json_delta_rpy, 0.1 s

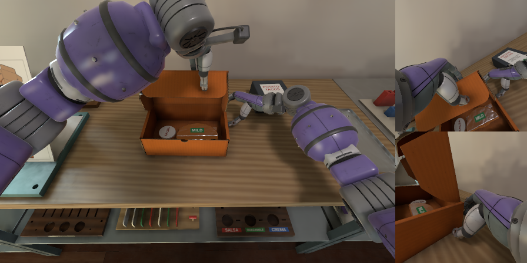R 625 -94 875, -8 62 -78, 79 51 33, 47, tips 15 16 124, 21 78 125, 4 78 126, -13 78 121. L 575 -17 1054, 15 -11 -98, -99 2 -15, 42, tips 15 -18 125, 21 -75 125, 4 -75 125, -13 -76 122. Base. Head 0 48. Camera 169 0 1300, 67 0 -74, 0 -100 0

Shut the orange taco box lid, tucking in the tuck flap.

{"left": {"position": {"x": -6.4, "y": -0.2, "z": -5.9}, "rotation": {"roll": 0.9, "pitch": -4.7, "yaw": -0.1}}}
